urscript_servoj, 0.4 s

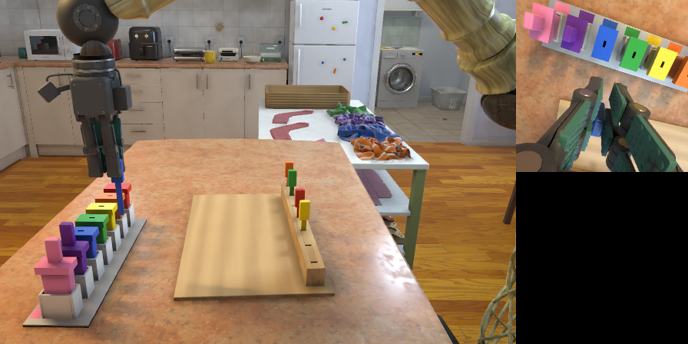R joints 137 19 -15 71 -2 -64 17, 838 -570 212, -1 1 -100, -64 -76 0, 11. Torso joints 649. Base. Camera 1112 126 454, -62 -71 -34, -76 66 1
servoj([2.3873, 0.3271, -0.2704, 1.2356, -0.0433, -1.1092, 0.3011])
rq_move(231)
set_torso([0.649])
set_base([0.000, 0.000, 0.0000])

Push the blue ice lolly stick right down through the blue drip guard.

servoj([2.1883, 0.3801, -0.2290, 0.8603, -0.0183, -1.2714, 0.2801])
rq_move(255)
set_base([0.000, 0.000, 0.0001])
